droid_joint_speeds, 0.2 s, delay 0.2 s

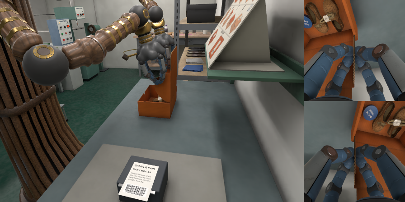R joints 36 55 -83 111 45 -100 12, 667 -60 205, 25 3 -97, 59 78 18, 2, tips 0 -10 178, 12 1 178, 1 12 178, -11 0 177. L joints 45 96 -114 109 75 -55 3, 697 181 204, 24 -10 -97, -37 91 -18, 3, tips 0 11 178, 11 -1 178, 1 -11 178, -11 0 178. Torso joints 471. Base. Camera 757 -877 500, -13 89 -44, 99 13 -4

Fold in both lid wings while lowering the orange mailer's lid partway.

[-0.16, -0.12, -0.01, 0.00, -0.34, -0.17, 0.66, 1.00, 0.000, 0.000, 0.000, 0.000, -0.006, 0.002, 0.000, 0.000, 0.000, 0.000, 0.000, 0.000, -0.09, -0.08, -0.04, 0.15, -0.45, -0.18, 1.06, 1.00, 0.000, 0.000, 0.000, 0.000, 0.000, 0.000, 0.000, 0.000, 0.000, 0.000, 0.000, 0.000, 0.021, 0.000, 0.000, 0.00]
